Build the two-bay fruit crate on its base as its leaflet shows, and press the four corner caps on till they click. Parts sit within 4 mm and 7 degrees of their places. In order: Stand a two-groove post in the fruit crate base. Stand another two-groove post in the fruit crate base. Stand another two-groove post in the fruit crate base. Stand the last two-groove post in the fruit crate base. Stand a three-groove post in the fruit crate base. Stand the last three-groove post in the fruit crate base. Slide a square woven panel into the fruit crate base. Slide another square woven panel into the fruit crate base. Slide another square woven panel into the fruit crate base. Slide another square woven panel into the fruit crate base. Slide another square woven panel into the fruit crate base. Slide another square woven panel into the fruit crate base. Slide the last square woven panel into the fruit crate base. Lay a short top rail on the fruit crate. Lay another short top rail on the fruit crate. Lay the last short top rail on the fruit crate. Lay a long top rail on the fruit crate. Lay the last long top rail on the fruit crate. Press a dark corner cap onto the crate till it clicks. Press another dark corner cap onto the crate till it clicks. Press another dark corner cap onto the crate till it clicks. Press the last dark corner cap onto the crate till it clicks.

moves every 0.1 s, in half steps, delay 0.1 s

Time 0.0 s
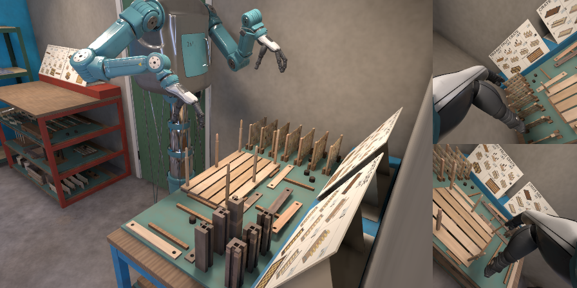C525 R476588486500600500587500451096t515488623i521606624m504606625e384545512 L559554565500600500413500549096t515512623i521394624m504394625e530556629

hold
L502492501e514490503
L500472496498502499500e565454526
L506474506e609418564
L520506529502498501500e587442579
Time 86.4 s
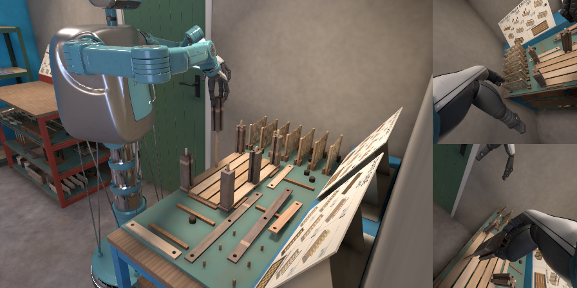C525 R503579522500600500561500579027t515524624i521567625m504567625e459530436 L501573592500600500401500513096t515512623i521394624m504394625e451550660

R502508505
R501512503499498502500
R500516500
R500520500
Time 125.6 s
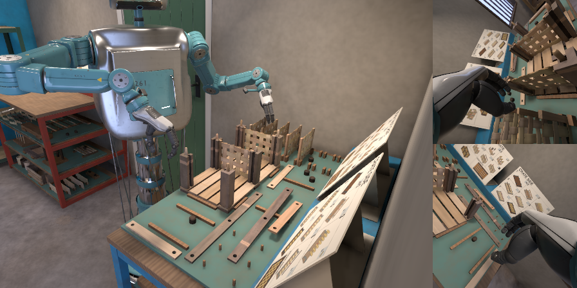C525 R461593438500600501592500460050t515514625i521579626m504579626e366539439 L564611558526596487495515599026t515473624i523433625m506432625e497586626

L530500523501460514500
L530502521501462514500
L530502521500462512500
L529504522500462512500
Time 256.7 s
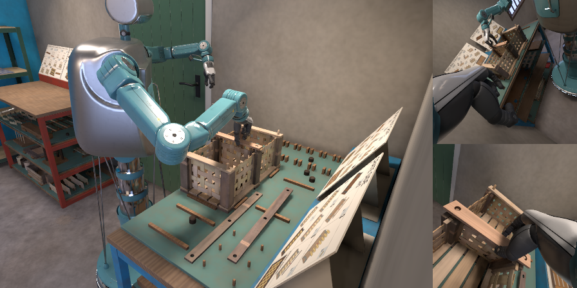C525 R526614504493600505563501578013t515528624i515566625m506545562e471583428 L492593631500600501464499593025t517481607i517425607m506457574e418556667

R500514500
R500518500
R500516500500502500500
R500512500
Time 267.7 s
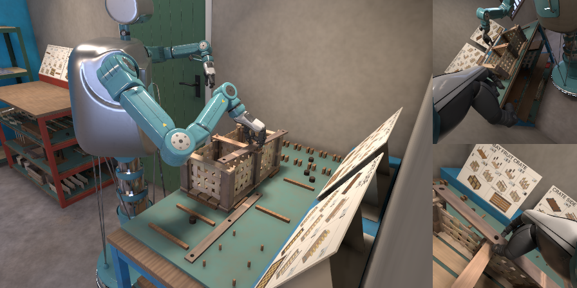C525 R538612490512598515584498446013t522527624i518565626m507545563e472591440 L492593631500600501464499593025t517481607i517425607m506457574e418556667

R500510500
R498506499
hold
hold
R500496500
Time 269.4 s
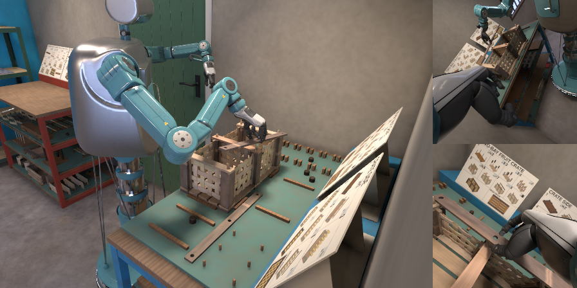C525 R538606489512598515584498445014t522526624i523565626m507545563e474590440 L492593631500600501464499593025t517481607i517425607m506457574e418556667

R497492501505492496500i497471487e493494483
R496516498511488492500
R496528495514486492500
R496528495514488492500t502528490i505473489
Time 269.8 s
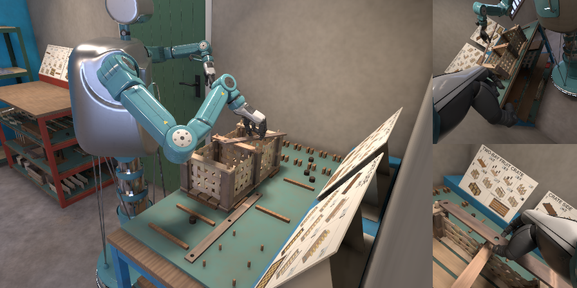C525 R538604490514597519586497449013t518527624i515565625m507545563e473589438 L492593631500600501464499593025t517481607i517425607m506457574e418556667

R498518499510492494500
hold
hold
Rt498528490i504472489
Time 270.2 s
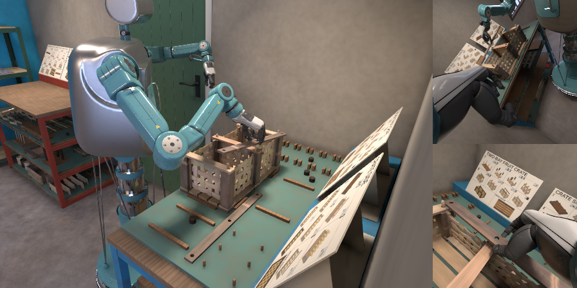C525 R538608489517595526588497453013t520527624i516565626m507545563e468591433 L492593631500600501464499593025t517481607i517425607m506457574e418556667

hold
R500494500
R500482500
R500470500
R500466500
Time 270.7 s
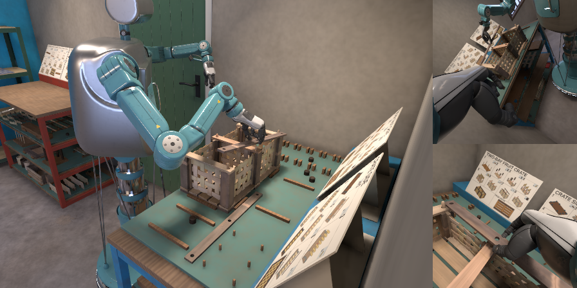C525 R538606489517595526588497453013t519527624i515565625m507545563e468591433 L492593631500600501464499593025t517481607i517425607m506457574e418556667

R500480500504496497500
R500506500510490494500t497528490
R498526499515488490500
R498532499516486488500
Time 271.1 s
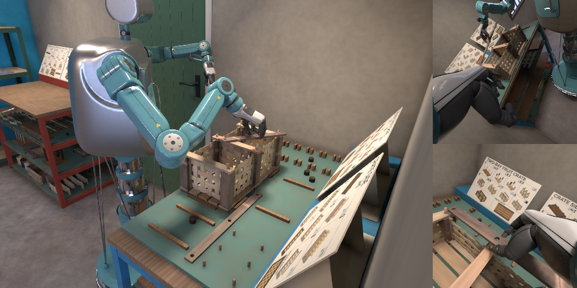C525 R538603490518594529590496456013t520527624i515566625m507545563e468590432 L492593631500600501464499593025t517481607i517425607m506457574e418556667

R500526500512488491500
hold
hold
Rt494528490i505471488
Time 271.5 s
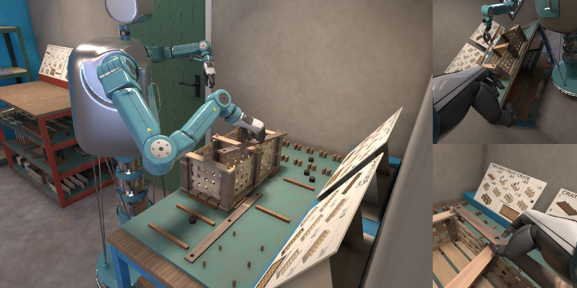C525 R538608490522590538592494461013t520527624i515566625m507545563e461592428 L492593631500600501464499593025t517481607i517425607m506457574e418556667

hold
R497498501
R499490502
R499478502
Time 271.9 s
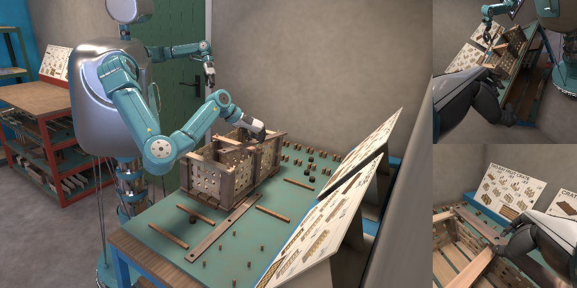C525 R538607490522590538592494461015t520526625i519566626m507545563e461592428 L492593631500600501464499593025t517481607i517425607m506457574e418556667

R499472502
R497474501502496501500
R498494499506492497500
R498516499513488493500
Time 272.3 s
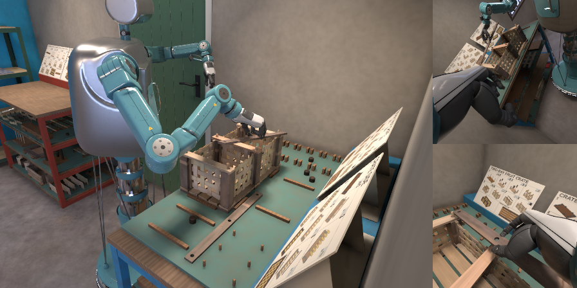C525 R538603490522590538592494461015t520525625i519566626m507545563e463591428 L492593631500600501464499593025t517481607i517425607m506457574e418556667

R497528501515484492500e462500470
R497528501515484494500
R499518502509488496500
hold
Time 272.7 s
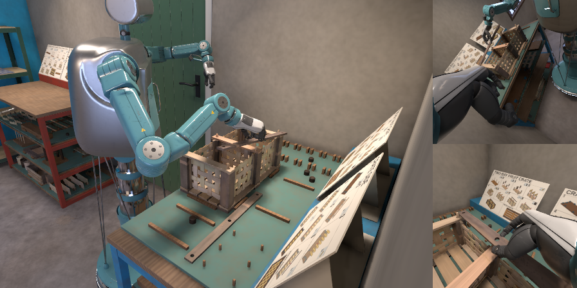C525 R538607490523585547594493467015t520525625i519566626m507545563e456591423 L492593631500600501464499593025t517481607i517425607m506457574e418556667

hold
hold
R498502504506492501500
R501504503512488502500
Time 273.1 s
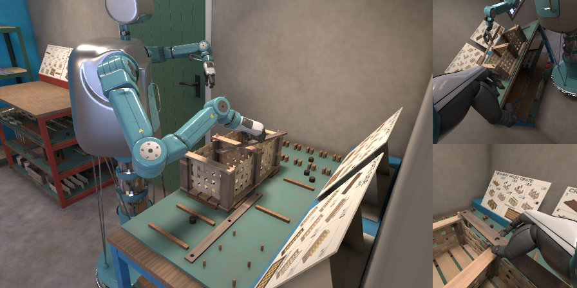C525 R538608490524584549595492468016t520525625i519566626m507545563e455591423 L492593631500600501464499593025t517481607i517425607m506457574e418556667

R502504501515486501500
R502502501517486502500
R501502503517486502500
R501502503515488501500t492531489i501471488
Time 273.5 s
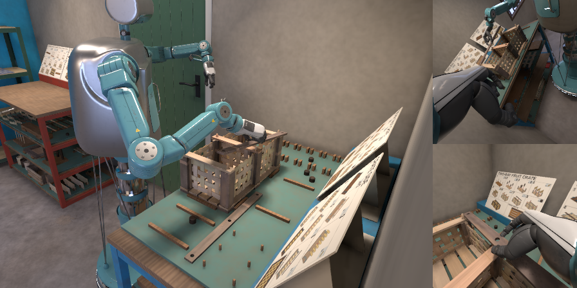C525 R539608490520579558596496473016t521524625i519566626m507545563e453590420 L492593631500600501464499593025t517481607i517425607m506457574e418556667

R498508504509490500500
R498512504
R497514505
R496512507
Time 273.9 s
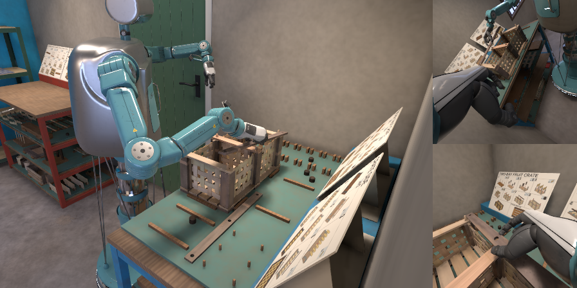C525 R539609489518575564597497476018t520523625i524568626m507545563e451590419 L492593631500600501464499593025t517481607i517425607m506457574e418556667

R496512507
R496512507
R496514507t494532488
R495514509
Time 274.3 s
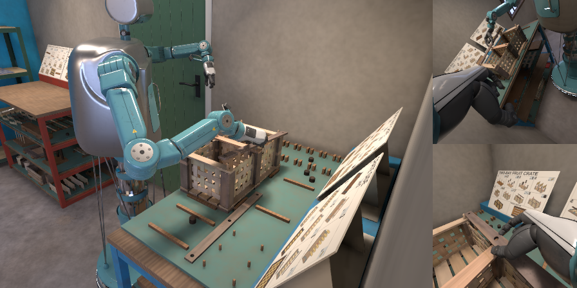C525 R539611489519575564597497475018t520523625i524568626m507545563e450591420 L492593631500600501464499593025t517481607i517425607m506457574e418556667

R495510509
hold
hold
R496492507
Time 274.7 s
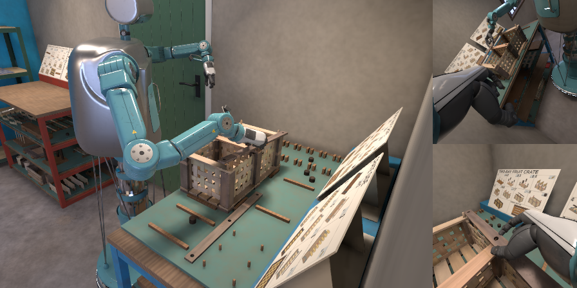C525 R539613489519575564597497475019t521522625i524568626m507545563e450591420 L492593631500600501464499593025t517481607i517425607m506457574e418556667

R496484507t495533488
R496478507
R494480506
R494486506
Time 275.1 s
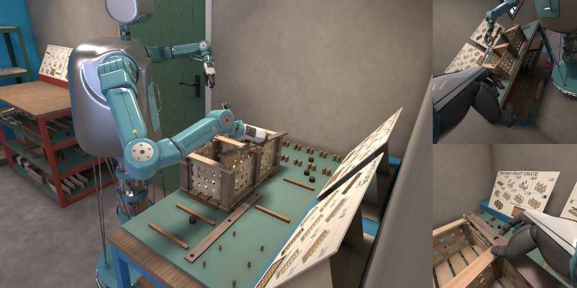C525 R539610489519575564597497475018t521523625i524568626m507545563e450591420 L492593631500600501464499593025t517481607i517425607m506457574e418556667

Rt496532489
hold
hold
Rt502513494i497490495
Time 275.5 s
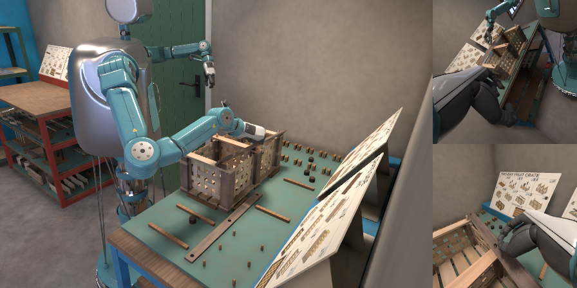C525 R538609490517575564597497477000t515542620i522548620m507545563e451590419 L492593631500600501464499593025t517481607i517425607m506457574e418556667

Rt501488504i493517505m500499505
Rt501492504i495511505m500499512
Rt502495504i499507504
Rt500501501
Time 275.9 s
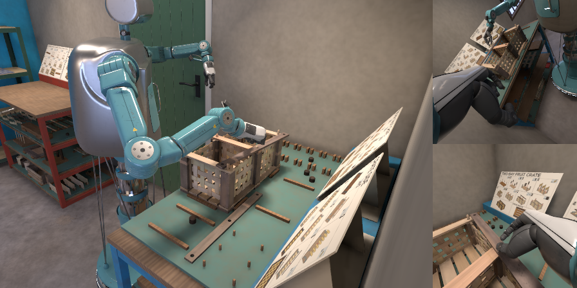C525 R538609490516575564598498479002t515534623i516560625m507543571e451589419 L492593631500600501464499593025t517481607i517425607m506457574e418556667

Rt500504500i500496500
Rt500505500i500495500
Ri500495500
Rt500504500i501495500
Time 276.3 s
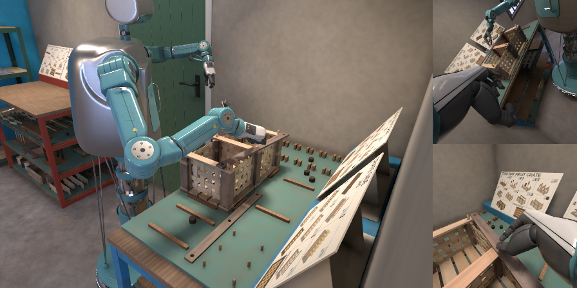C525 R539609490516575564598498479000t515538624i516556626m507544575e451589419 L492593631500600501464499593025t517481607i517425607m506457574e418556667

R500494500t500504500i501496500
R500490500t501507498i502492497m500500499
R502490501t502518493i503481492m500500497
Rt501516494i502483493
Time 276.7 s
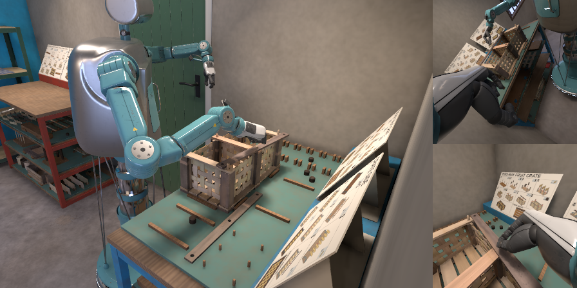C525 R539608490516575564598498479000t515541625i517552626m507544574e451589419 L492593631500600501464499593025t517481607i517425607m506457574e418556667

R500500500t500507498i500493498m500500497
Rt500502499i496498499m500500497
R500500500i495500499m500500497
Rt502497500i498503500
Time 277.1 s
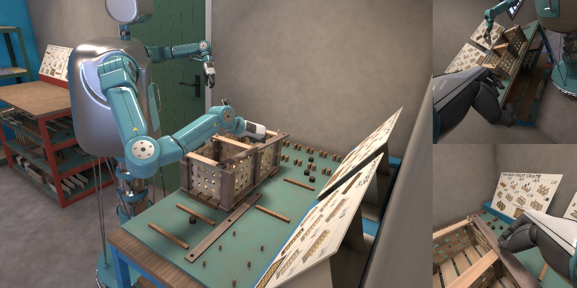C525 R539607490516575564598498479000t512542624i518551626m507544570e452589419 L492593631500600501464499593025t517481607i517425607m506457574e418556667

Rt502484503i498521504m500500501
Rt501466503i498536502m500500503
Rt502460501i499545497m500500505
Rt501462497i500531496
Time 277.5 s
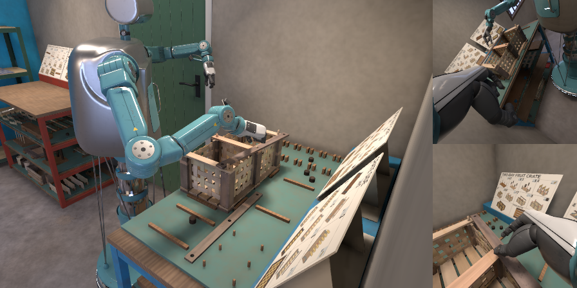C525 R539607490516575564598498479026t514519627i516577629m507544571e452589419 L492593631500600501464499593025t517481607i517425607m506457574e418556667

Rt501476496
Rt500487497i500511497
hold
hold
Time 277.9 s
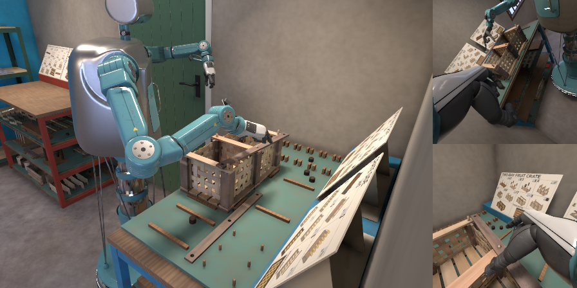C525 R539607490516575564598498479070t515488623i516604624m507544574e452589419 L492593631500600501464499593025t517481607i517425607m506457574e418556667

R499500502491508504500t500504501i499494501
R499500502483516511500t500510501i499489501
R500500504479518514500t500512501i500488501
R500500504477518513500t500512499i500488494
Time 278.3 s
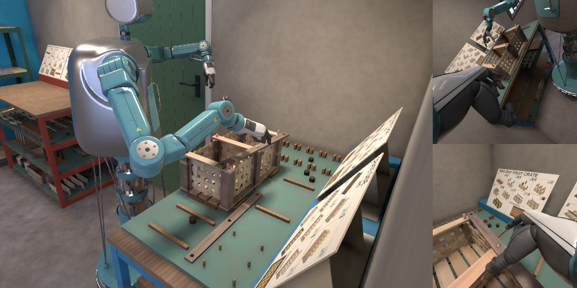C525 R539607490516580557596501472060t515495624i515596625m507544574e454590421 L492593631500600501464499593025t517481607i517425607m506457574e418556667

R498500504477520513500t500511494i500488487
R499500502477520513500t500512487i501488483
R501502503477520513500t501511484i501491488
R503502504477520513500t501509488i501497495
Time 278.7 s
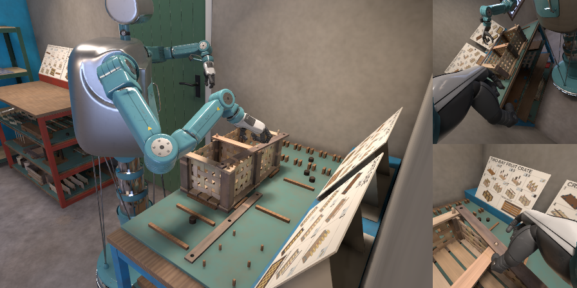C525 R538608490516589544592503460038t515509618i515580613m507544574e462591427 L492593631500600501464499593025t517481607i517425607m506457574e418556667

R502500505477520513500i500498499
R500500504476518514500t500503498
R501502503476518514500i501495499
R501502503477520513500i500499500
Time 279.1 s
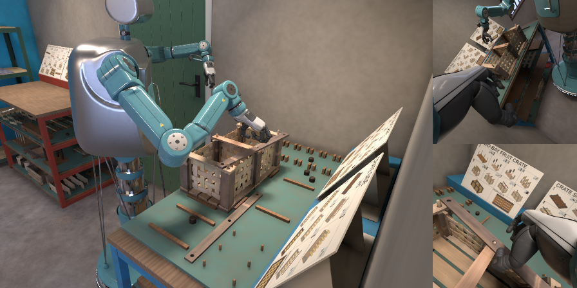C525 R538608490512596527585504447027t516518607i516576608m507544574e471590436 L492593631500600501464499593025t517481607i517425607m506457574e418556667

R502502505477520513500
R501500507479518514500e541474538
R501502510479518514500e556426510
R501502503480518512500e559398496
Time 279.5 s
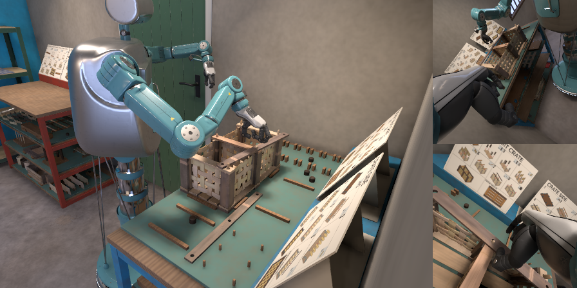C525 R538609491505599510576503436025t516519607i516575608m507544574e479587445 L492593631500600501464499593025t517481607i517425607m506457574e418556667

R501502494486514508500e537426495
hold
hold
R500500500500498500500
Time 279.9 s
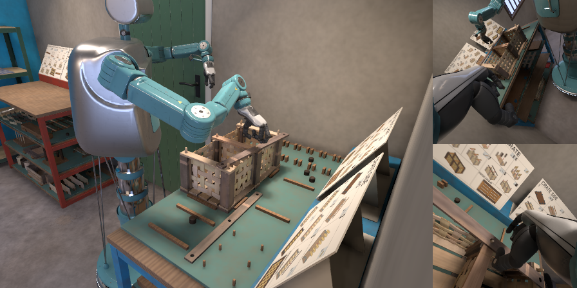C525 R538609491500600500570500428025t516519606i516575608m507544574e487573445 L492593631500600501464499593025t517481607i517425607m506457574e418555667

hold
R500506500
R502518501
R502528501
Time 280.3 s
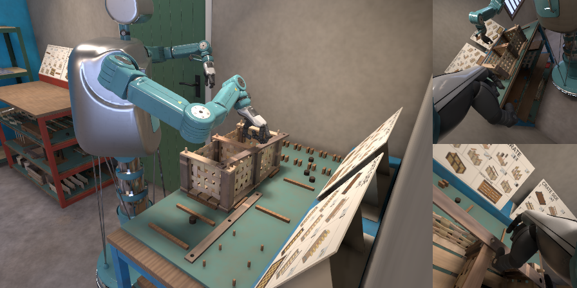C525 R538610491500600500570500429025t516519606i516575608m507544574e487574445 L492593631500600501464499593025t517481607i517425607m506457574e418556667

R502534501
R500532500500498500500t500501500i500499500
R500528500t500503499i500496499m500500499
R500520500t500501500i500499500m499500500
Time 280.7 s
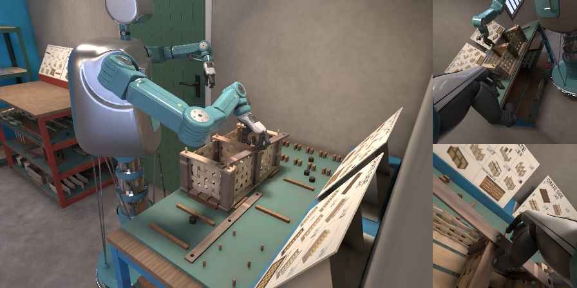C525 R538617491499600500571500430025t516519606i516574608m507544574e486576445 L492593631500600501464499593025t517481607i517425607m506457574e418556667

R500514500
R500508500m500500501
Ri500501500
hold
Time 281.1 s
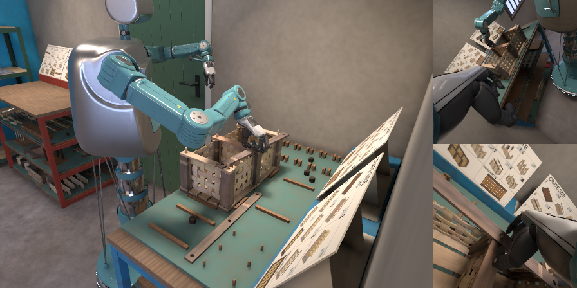C525 R539619491499600500571500430023t516520606i516573607m506544574e485578445 L492593631500600501464499593025t517481607i517425607m506457574e418556667

Rt500501500i500497500
Rt501505500i501495500
hold
Ri501495500
Rt500502500i499500500
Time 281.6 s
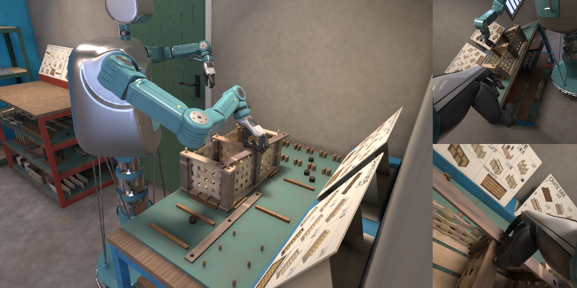C525 R539619491500600500571500430018t517524606i517570607m506544574e485578445 L492593631500600501464499593025t517481607i517425607m506457574e418556667

Rt500499499i500498499
Rt500501499i500498499m500500498
R500496500t500503499i501495499m500500497
R500490500t500504499m500500497
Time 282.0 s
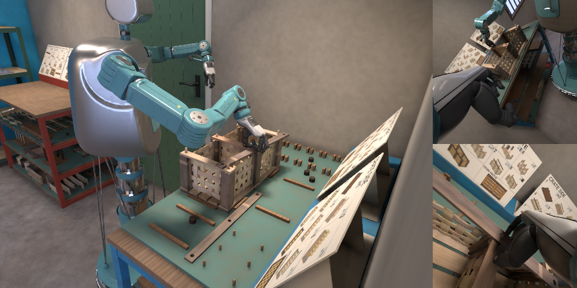C525 R539619491500600500571500430016t517524606i517568607m506544574e485578445 L492593631500600501464499593025t517481607i517425607m506457574e418556667

R500482500t501505499i501495499m500500497
R500478500t501506498i501494498m500500497
R500472500i501493498
R500470500t500507498i501492497m500500498e508482498
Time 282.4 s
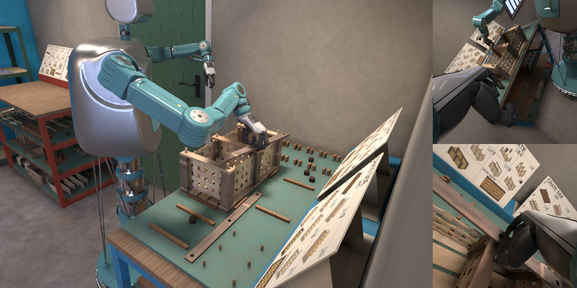C525 R538616491500600500571500430014t517526606i518567607m506544570e486577445 L492593631500600501464499593025t517481607i517425607m506457574e418556667

R500470500e509478496
R500476500t500508497i501491496m500500498e509478496
R500484500
Rt500509496i502490496
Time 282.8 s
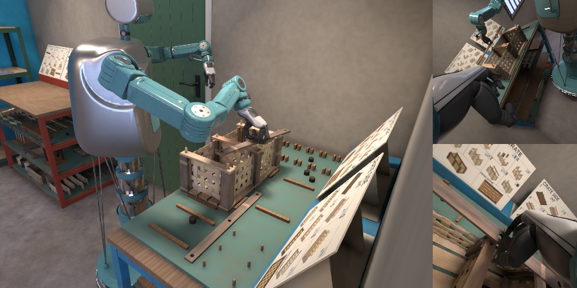C525 R538610491500600500571500430014t517526607i517566608m506544567e487573444 L492593631500600501464499593025t517481607i517425607m506457574e418556667

hold
Rt500510496i502489495m500500499
hold
R500500500501500498500t501512495i502488494m500500498
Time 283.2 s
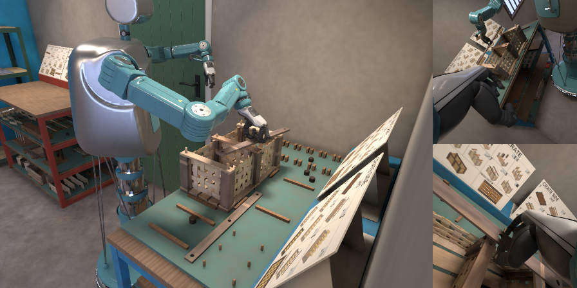C525 R538610491500600500571500430014t517526607i518567608m506544566e487572444 L492593631500600501464499593025t517481607i517425607m506457574e418556667

R500498500505500496500
R500498500507498495500t501513495i503487494m500501499
R498500499509494496500
R499504497506490497500t501514494i502486493m500501499
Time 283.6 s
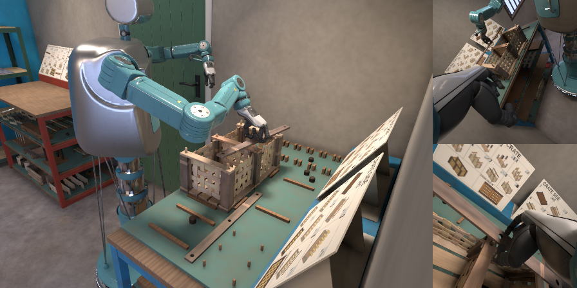C525 R539609491502600503572501430014t517526607i519566608m506545565e487572443 L492593631500600501464499593025t517481607i517425607m506457574e418556667

R499506497503484499500
R501506498500482500500
R500504500500486500500
R500504500500490500500
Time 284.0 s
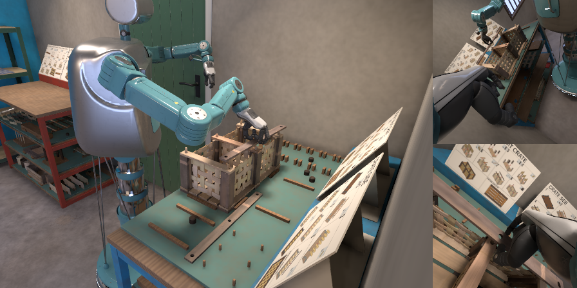C525 R538611490502600505579502439015t518526607i517566608m506545564e485573439 L492593631500600501464499593025t517481607i517425607m506457574e418556667

hold
hold
hold
R500502500504498502500
R500506500505496503500
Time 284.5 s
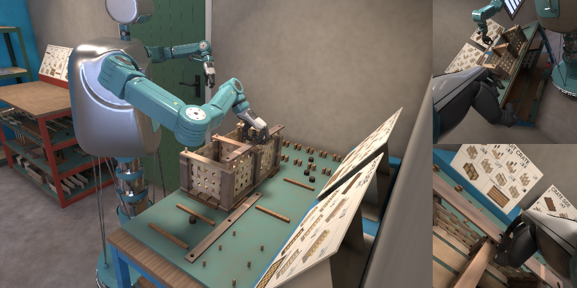C525 R538611490502600506581502441015t518526607i517566608m506545564e484573438 L492593631500600501464499593025t517481607i517425607m506457574e418556667

R500510500
R500510500
R500510500
R500510500
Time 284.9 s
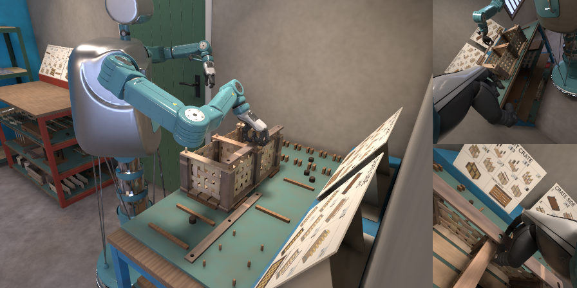C525 R538613491501600508582504443015t518526607i517566608m506545564e483573437 L492593631500600501464499593025t517481607i517425607m506457574e418556667

R500510500
R500510500
R500510500
R500508500
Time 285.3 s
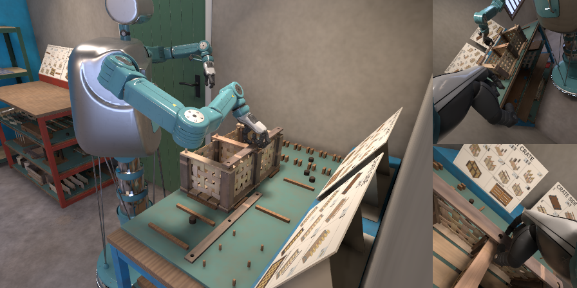C525 R538615491501600508582504443015t518526607i517566608m506545564e483574437 L492593631500600501464499593025t517481607i517425607m506457574e418556667

hold
R500502500
hold
hold
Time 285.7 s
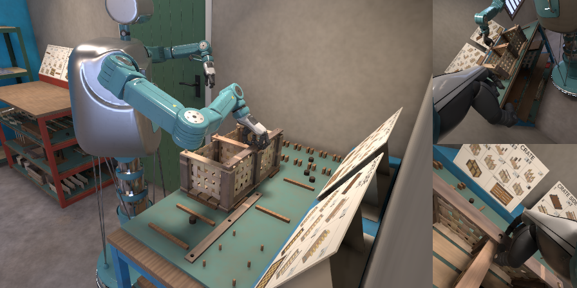C525 R539616491501600508582504443015t518526607i517566608m506545564e483575437 L492593631500600501464499593025t517481607i517425607m506457574e418556667

hold
R500508500
R500514500
R500514500
R500508500
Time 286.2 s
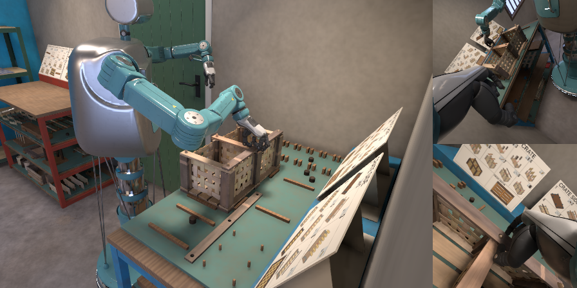C525 R538618491501600508582504443015t518526607i517566608m506545564e482575437 L492593631500600501464499593025t517481607i517425607m506457574e418556667

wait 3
R500500500t500508497i502492497
Rt499500500i500499500
Rt500499500i500501500
Rt499498500i499502500
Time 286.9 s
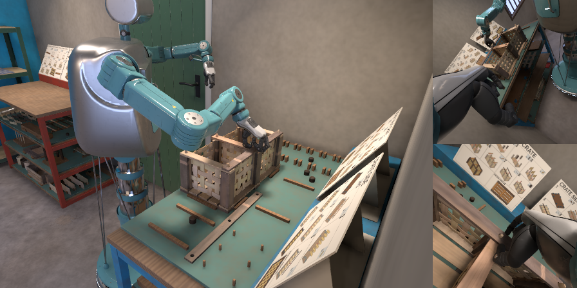C525 R538619491501600508582504443015t518526607i518566608m506545564e482576437 L492593631500600501464499593025t517481607i517425607m506457574e418556667

Rt500497500i500502500
Rt500497500i500503500
Rt500496500i500504500
Rt499498500m500499505
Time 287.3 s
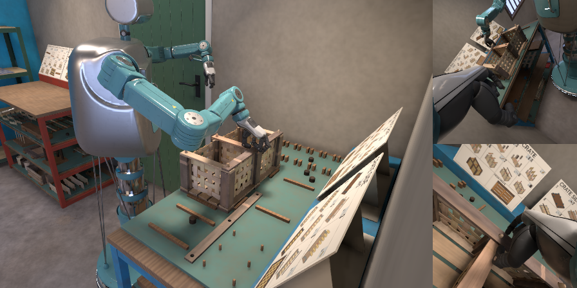C525 R538619491501600508582504443020t518522607i517570608m506545564e482576437 L492593631500600501464499593025t517481607i517425607m506457574e418556667

Rm500498507
Rt499501499m500499507
R500490500t499498499i499503499m500500505
R500470500m500500504
